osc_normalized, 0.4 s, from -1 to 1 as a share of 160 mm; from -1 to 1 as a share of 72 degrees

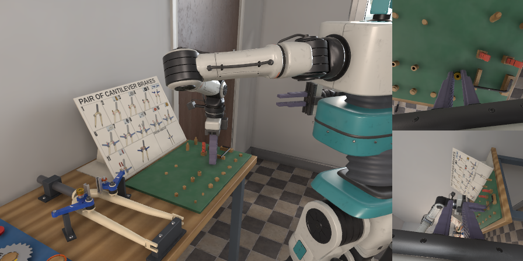R 390 51 198, 11 99 0, 0 0 -100, 22. L 316 367 25, 0 0 -100, 87 -50 0, 17. Base. Camera -550 754 513, 87 -32 -37, -34 -94 1

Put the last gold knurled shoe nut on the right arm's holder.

[0.000, 0.000, 0.000, 0.000, 0.000, 0.000, 0.66, -0.020, 0.040, 0.086, 0.000, 0.001, 0.028, 1.00, 0.000, 0.000, 0.000]
